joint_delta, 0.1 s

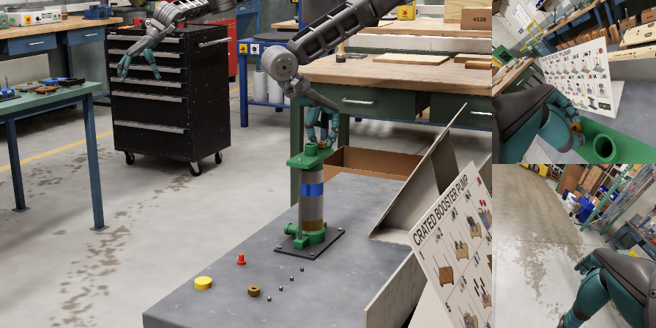R joints 68 44 -80 99 -138 66 -119, 612 -173 290, 0 0 -100, 100 0 0, 96, tips 15 -12 123, 21 106 124, 4 106 125, -13 107 122. L joints 47 95 -77 97 -83 96 11, 247 590 236, 0 0 -100, 99 17 0, 18, tips 17 -28 124, 24 -60 126, 6 -62 124, -10 -40 59. Torso joints 470. Base. Camera 768 2034 663, -21 -93 -30, -97 23 -2

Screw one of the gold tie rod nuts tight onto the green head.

R501502501502502501499500 L486517504608336498335485t499484495i498510497m500505498r500500499 T499 B500500500
